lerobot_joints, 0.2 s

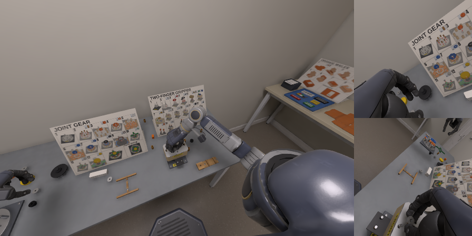R joints 55 45 -74 96 78 -86 -59, 416 -130 153, 0 0 -100, -2 100 0, 11, tips 15 34 124, 24 61 125, 6 60 125, -10 41 59, -22 40 54. L joints 106 47 -72 116 51 -74 3, 405 438 252, 17 3 -98, -97 -18 -17, 25, tips 15 -27 125, 24 -67 126, 6 -67 126, -10 -41 66, -22 -39 60. Torso joints 663. Base. Head -20 46. Camera 108 -27 725, 65 -24 -72, -34 -94 0
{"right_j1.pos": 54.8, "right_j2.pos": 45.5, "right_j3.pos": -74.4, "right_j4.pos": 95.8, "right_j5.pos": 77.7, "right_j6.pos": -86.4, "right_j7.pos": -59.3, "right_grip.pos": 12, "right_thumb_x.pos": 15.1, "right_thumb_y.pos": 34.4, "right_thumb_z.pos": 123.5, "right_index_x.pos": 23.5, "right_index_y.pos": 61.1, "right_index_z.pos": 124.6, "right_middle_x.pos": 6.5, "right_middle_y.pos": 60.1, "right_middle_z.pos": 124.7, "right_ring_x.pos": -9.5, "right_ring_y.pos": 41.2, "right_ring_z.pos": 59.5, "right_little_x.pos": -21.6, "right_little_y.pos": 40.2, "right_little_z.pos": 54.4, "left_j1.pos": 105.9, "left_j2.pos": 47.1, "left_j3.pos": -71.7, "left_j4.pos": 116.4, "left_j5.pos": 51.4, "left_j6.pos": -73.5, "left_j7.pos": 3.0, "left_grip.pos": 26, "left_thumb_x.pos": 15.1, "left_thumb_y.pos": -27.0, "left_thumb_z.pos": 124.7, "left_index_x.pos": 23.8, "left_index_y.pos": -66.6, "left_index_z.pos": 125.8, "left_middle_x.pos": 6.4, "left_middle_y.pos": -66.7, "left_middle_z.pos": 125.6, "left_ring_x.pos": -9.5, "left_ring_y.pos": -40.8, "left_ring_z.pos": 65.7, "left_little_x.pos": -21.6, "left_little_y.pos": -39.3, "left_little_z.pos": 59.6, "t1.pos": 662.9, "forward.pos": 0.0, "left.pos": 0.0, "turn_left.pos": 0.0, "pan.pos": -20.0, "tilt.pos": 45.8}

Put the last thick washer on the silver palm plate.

{"right_j1.pos": 54.8, "right_j2.pos": 45.5, "right_j3.pos": -74.4, "right_j4.pos": 95.9, "right_j5.pos": 77.7, "right_j6.pos": -86.5, "right_j7.pos": -59.3, "right_grip.pos": 0, "right_thumb_x.pos": 15.2, "right_thumb_y.pos": 37.9, "right_thumb_z.pos": 122.5, "right_index_x.pos": 23.3, "right_index_y.pos": 59.6, "right_index_z.pos": 124.2, "right_middle_x.pos": 6.5, "right_middle_y.pos": 58.1, "right_middle_z.pos": 123.7, "right_ring_x.pos": -9.6, "right_ring_y.pos": 40.9, "right_ring_z.pos": 59.5, "right_little_x.pos": -21.6, "right_little_y.pos": 40.2, "right_little_z.pos": 53.4, "left_j1.pos": 105.9, "left_j2.pos": 47.1, "left_j3.pos": -71.7, "left_j4.pos": 116.4, "left_j5.pos": 51.4, "left_j6.pos": -73.5, "left_j7.pos": 3.1, "left_grip.pos": 26, "left_thumb_x.pos": 14.4, "left_thumb_y.pos": -26.9, "left_thumb_z.pos": 124.7, "left_index_x.pos": 23.8, "left_index_y.pos": -66.6, "left_index_z.pos": 125.7, "left_middle_x.pos": 6.3, "left_middle_y.pos": -66.9, "left_middle_z.pos": 125.6, "left_ring_x.pos": -9.5, "left_ring_y.pos": -40.7, "left_ring_z.pos": 65.3, "left_little_x.pos": -21.5, "left_little_y.pos": -39.3, "left_little_z.pos": 59.7, "t1.pos": 662.9, "forward.pos": 0.0, "left.pos": -0.1, "turn_left.pos": 0.0, "pan.pos": -20.0, "tilt.pos": 45.8}
